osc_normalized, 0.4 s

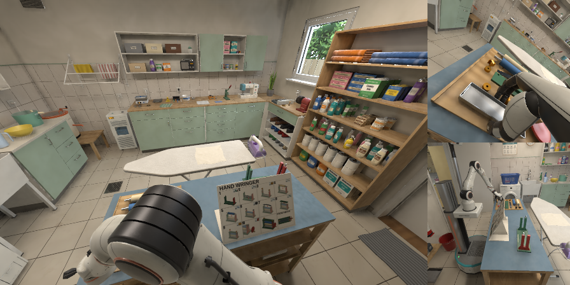R 401 454 31, 0 0 -100, 100 0 0, 63, tips 21 24 177, 34 108 178, 9 109 178, -14 57 94, -30 55 85. Base. Camera 28 140 816, 83 -18 -53, -21 -98 0

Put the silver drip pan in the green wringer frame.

[0.000, 0.000, 0.000, -0.005, 0.004, 0.000, 0.19, 0.000, 0.039, 0.000, 0.000, -0.025, 0.000, 0.000, -0.025, 0.000, 0.000, 0.000, 0.000, 0.000, 0.000, 0.000, 0.000, 0.000, 0.000]
